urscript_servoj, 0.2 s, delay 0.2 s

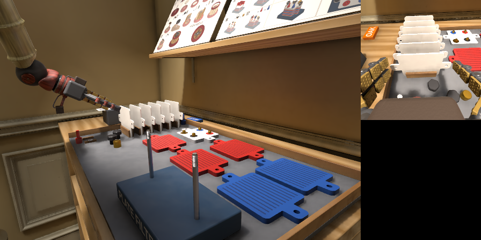R joints -71 27 86 38 -98 51 146, 439 538 123, 85 12 -51, 15 -99 1, 132. Torso joints 426. Camera 350 -313 252, 38 90 -23, 92 -39 -4
servoj([-1.2425, 0.4711, 1.5090, 0.6588, -1.7039, 0.8890, 2.5536])
rq_move(0)
set_torso([0.426])

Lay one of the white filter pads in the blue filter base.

servoj([-1.2269, 0.4911, 1.5019, 0.6430, -1.7237, 0.8756, 2.5503])
